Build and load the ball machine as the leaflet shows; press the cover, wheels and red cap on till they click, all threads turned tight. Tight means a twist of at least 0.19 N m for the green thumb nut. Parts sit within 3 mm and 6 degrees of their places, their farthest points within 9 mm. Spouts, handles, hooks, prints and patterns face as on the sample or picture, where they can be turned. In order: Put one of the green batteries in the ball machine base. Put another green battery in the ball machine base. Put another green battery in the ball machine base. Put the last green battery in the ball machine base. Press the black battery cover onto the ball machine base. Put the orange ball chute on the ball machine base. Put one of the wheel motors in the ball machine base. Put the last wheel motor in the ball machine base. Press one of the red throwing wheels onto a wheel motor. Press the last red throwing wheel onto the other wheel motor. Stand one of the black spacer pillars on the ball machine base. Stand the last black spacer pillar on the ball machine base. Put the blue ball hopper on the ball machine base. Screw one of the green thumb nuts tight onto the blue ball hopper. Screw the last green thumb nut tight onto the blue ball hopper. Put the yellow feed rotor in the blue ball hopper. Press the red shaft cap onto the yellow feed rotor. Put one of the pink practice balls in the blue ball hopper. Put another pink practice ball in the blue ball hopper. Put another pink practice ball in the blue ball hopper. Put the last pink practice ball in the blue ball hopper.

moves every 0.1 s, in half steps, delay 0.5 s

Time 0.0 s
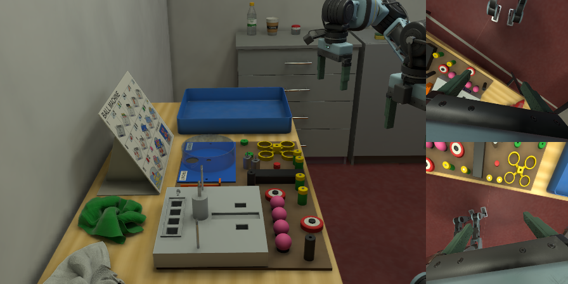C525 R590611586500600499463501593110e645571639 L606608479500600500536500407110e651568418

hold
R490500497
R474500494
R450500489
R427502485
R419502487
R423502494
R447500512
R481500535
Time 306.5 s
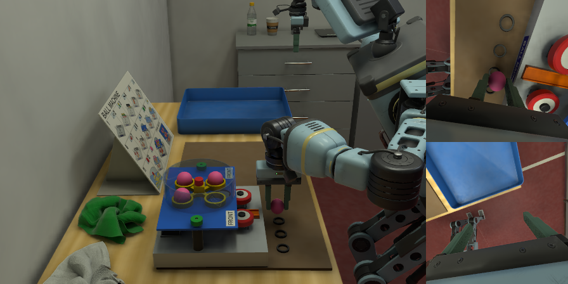C525 R581613709500600499515501599110e658571712 L538665505500600501400500501035e587612444

L442424474499472502500
L436444471499470502500
L430464470499466502500e465478532
L426486469500464500500e464482533
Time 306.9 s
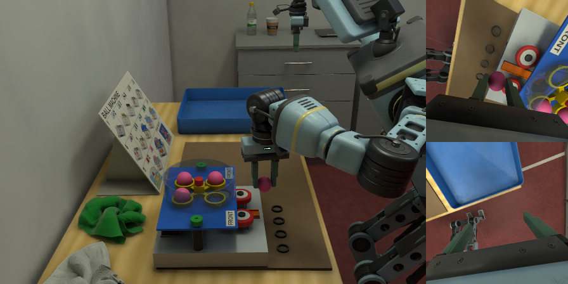C525 R581613709500600499515501599110e658571712 L528645500501600500401501484035e582606447

L428500469499466502500e470488530
L440516473497472501500
L456528481499480502500
L475542488499488502500
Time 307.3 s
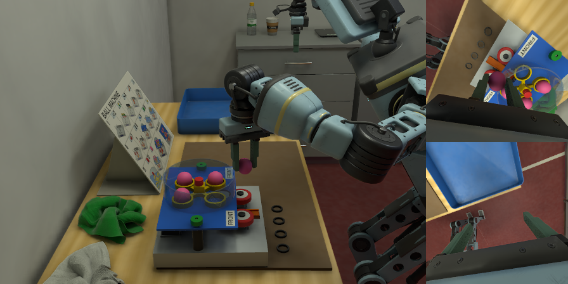C525 R581613709500600499515501599110e658571712 L514632494500600500408500461035e575601454

L487546494
L495544497500498500500
L498536499
L500524500
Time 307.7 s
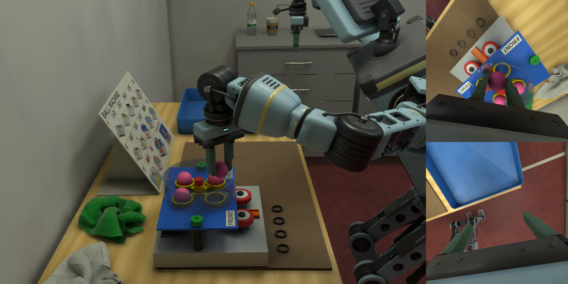C525 R581613709500600499515501599110e658571712 L501634489500600500418500443035e569600460

L502512501
hold
hold
hold
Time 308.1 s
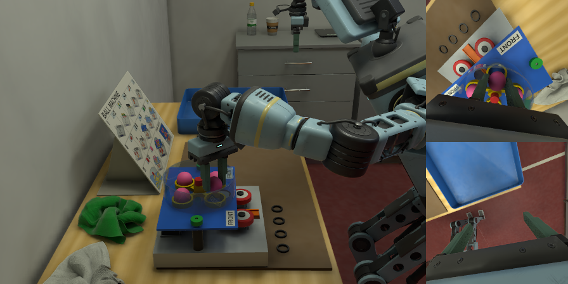C525 R581613709500600499515501599110e658571712 L499643488500600500419500441035e569604459

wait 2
L500502500
L499504497
L499508497
L500510500
L500510500
L500510500
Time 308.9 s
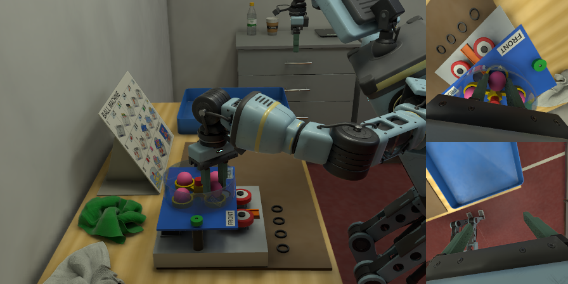C525 R581613709500600499515501599110e658571712 L499645489500600500419500441035e569604459

L500510500
L500512500
L500508500
L500504500
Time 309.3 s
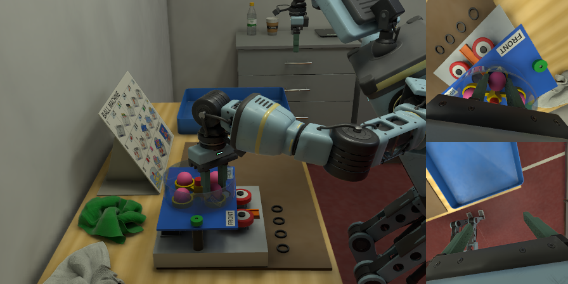C525 R581613709500600499515501599110e658571712 L499647488500600500419500441035e569605459

hold
hold
hold
L500500500500500500511
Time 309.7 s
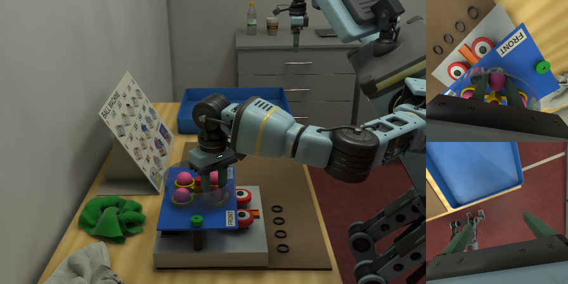C525 R581613709500600499515501599110e658571712 L499649488500600500419500441035e570606458

hold
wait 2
L500492500
L500480500
L500462500
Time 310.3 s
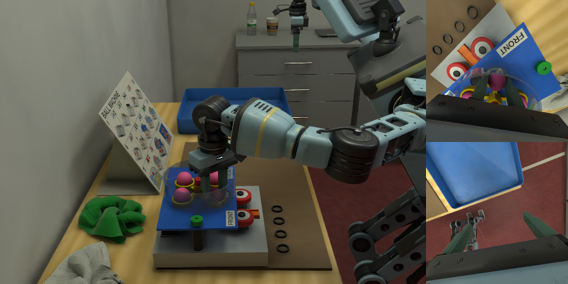C525 R581613709500600499515501599110e658571712 L499649488500600500419500441046e570606458

L502444501
L511430501e503466504
L522428500
L538430500
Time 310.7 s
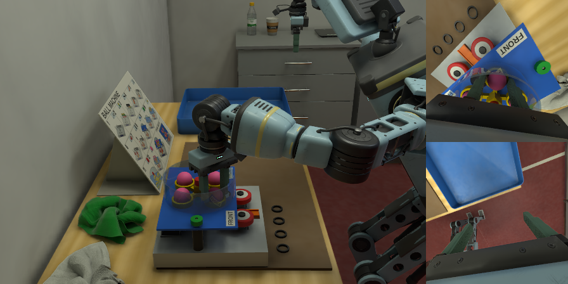C525 R581613709500600499515501599110e658571712 L499647488500600500419500441046e569606458

L555436500
L560448500e535474475
L555458500
L542470500
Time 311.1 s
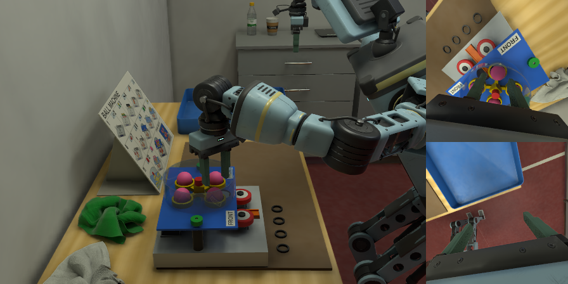C525 R581613709500600499515501599110e658571712 L501633488500600500419500441046e570600459

L524484501
L509494500
L503498499
hold
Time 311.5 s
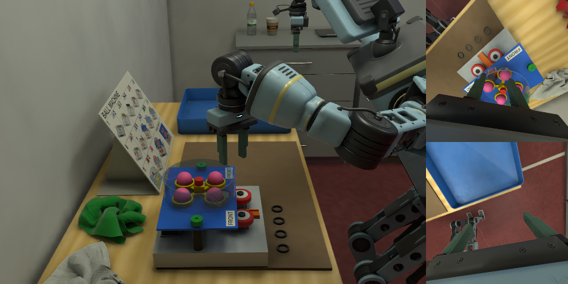C525 R581613709500600499515501599110e658571712 L513621488499600500419499441046e577595454

hold
hold
hold
hold
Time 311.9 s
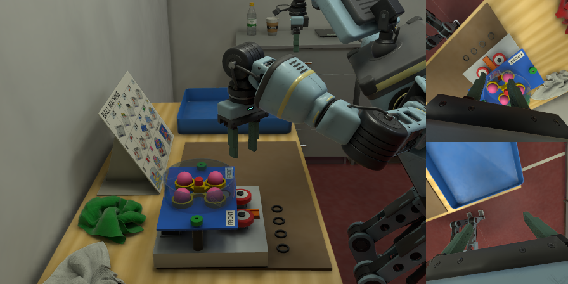C525 R581613709500600499515501599110e658571712 L516619488500600500420500441046e578595452

hold
hold
hold
hold
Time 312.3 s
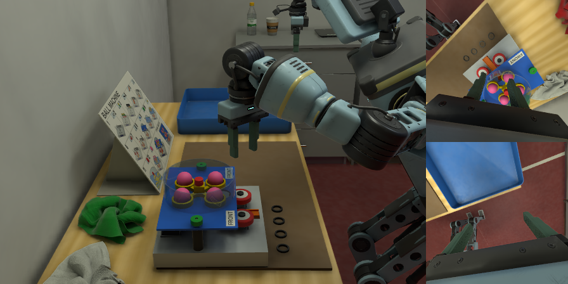C525 R581613709500600499515501599110e658571712 L517619488500600500419500441046e578595452

hold
hold
hold
hold
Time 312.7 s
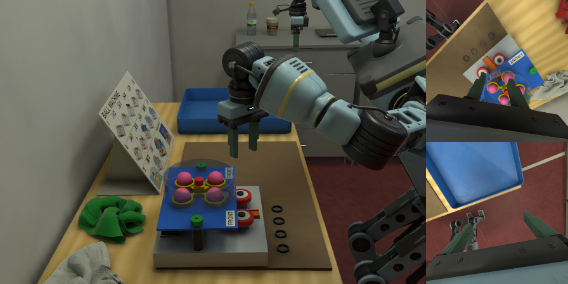C525 R581613709500600499515501599110e658571712 L517619488500600500419500441046e578595453

done
